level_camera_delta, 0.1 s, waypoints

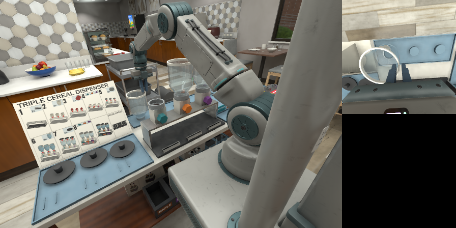R -180 318 850, -1 100 -1, 84 1 54, 14. Base. Camera 502, -4 50 86, 100 7 0

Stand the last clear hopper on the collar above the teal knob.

R500523501500498500500 B500500500
